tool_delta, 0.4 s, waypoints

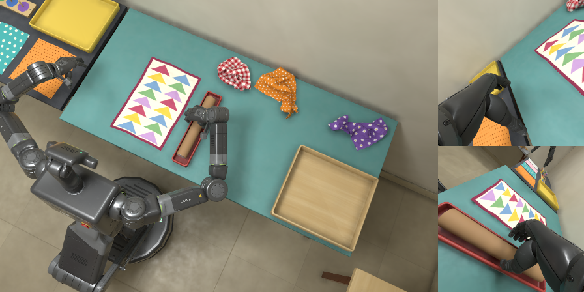R -91 1552 557, 0 100 0, -90 0 43, 56, tips 15 12 124, 21 83 125, 4 83 125, -12 85 122, -27 87 109. L -617 1432 738, 0 100 0, -43 0 -90, 96, tips 15 12 123, 21 -106 124, 4 -106 125, -13 -107 122, -28 -104 102. Base. Camera 1626, 1 96 28, 100 -1 0

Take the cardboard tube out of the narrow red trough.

R499500505500500500506t500497500i500504500m500503500r500501500l500501500 L500500500 B500500500
